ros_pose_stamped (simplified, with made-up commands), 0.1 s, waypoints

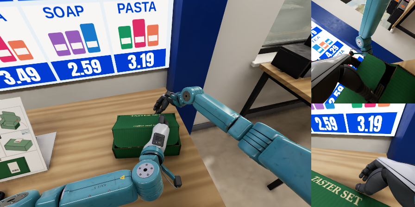R 648 -141 65, -5 63 -77, 98 -14 -17, 19, tips 15 31 124, 21 64 125, 4 65 126. L 467 -108 134, 61 -9 -79, -69 44 -58, 93, tips 14 7 125, 21 -101 125, 4 -101 126. Base. Head -13 44. Camera 150 -19 611, 70 -17 -69, -23 -97 0
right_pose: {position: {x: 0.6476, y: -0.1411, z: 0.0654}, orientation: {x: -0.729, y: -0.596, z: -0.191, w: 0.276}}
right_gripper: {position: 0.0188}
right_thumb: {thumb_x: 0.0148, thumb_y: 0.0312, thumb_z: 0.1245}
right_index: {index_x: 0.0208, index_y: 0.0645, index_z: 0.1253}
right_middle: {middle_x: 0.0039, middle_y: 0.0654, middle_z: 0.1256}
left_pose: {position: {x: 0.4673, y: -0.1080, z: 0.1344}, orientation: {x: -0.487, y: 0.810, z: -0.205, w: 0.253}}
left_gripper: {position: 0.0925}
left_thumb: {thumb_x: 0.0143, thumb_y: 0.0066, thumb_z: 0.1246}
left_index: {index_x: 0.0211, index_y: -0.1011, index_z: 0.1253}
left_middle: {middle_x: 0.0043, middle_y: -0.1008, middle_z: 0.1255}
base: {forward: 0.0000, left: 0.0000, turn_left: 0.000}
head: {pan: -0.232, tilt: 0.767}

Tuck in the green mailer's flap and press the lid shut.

right_pose: {position: {x: 0.6463, y: -0.1401, z: 0.0645}, orientation: {x: -0.728, y: -0.599, z: -0.184, w: 0.277}}
right_gripper: {position: 0.0272}
right_thumb: {thumb_x: 0.0148, thumb_y: 0.0222, thumb_z: 0.1255}
right_index: {index_x: 0.0208, index_y: 0.0655, index_z: 0.1257}
right_middle: {middle_x: 0.0037, middle_y: 0.0661, middle_z: 0.1260}
left_pose: {position: {x: 0.4832, y: -0.1099, z: 0.1286}, orientation: {x: -0.494, y: 0.822, z: -0.179, w: 0.220}}
left_gripper: {position: 0.0740}
left_thumb: {thumb_x: 0.0138, thumb_y: -0.0020, thumb_z: 0.1252}
left_index: {index_x: 0.0210, index_y: -0.1011, index_z: 0.1253}
left_middle: {middle_x: 0.0045, middle_y: -0.1007, middle_z: 0.1254}
base: {forward: 0.0005, left: 0.0000, turn_left: 0.000}
head: {pan: -0.224, tilt: 0.767}
